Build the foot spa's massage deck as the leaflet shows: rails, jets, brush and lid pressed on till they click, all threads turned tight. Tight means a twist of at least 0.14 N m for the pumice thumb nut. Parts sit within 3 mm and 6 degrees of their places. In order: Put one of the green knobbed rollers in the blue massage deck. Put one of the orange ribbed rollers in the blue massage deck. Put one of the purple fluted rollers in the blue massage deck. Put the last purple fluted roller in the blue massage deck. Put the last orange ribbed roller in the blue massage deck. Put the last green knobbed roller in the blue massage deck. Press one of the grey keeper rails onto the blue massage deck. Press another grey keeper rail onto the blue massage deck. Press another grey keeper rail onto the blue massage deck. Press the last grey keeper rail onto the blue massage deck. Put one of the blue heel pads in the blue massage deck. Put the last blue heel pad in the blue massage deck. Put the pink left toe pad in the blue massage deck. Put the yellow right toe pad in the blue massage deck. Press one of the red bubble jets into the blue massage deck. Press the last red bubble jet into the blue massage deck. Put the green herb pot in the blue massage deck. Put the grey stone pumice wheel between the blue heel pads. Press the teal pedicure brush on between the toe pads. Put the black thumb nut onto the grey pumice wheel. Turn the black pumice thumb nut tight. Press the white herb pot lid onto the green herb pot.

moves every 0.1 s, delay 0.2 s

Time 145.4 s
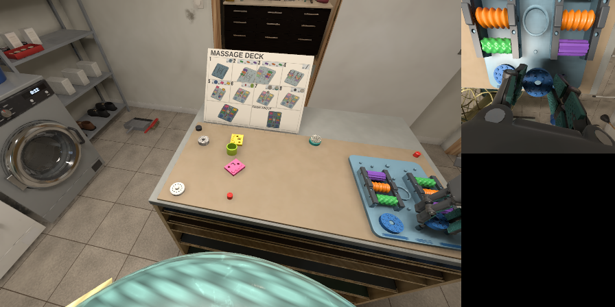C547 R632619303499600501590502457051e683570194

R515514497
R506512500
R501507500
R499502500
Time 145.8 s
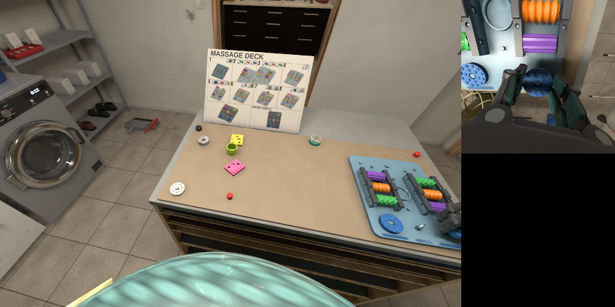C547 R645624300499600501590501457051e681577185

hold
hold
hold
hold
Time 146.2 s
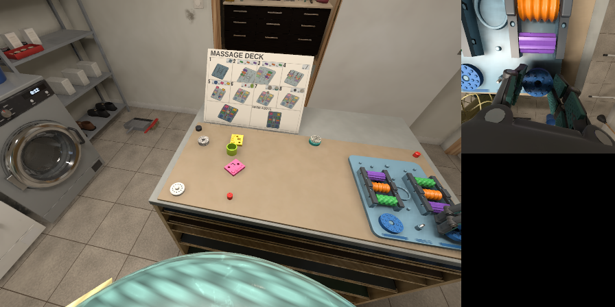C547 R645626300500600501590500457051e681577185

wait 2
R499501500
R499503500
R499505501
R499505501
R499505500
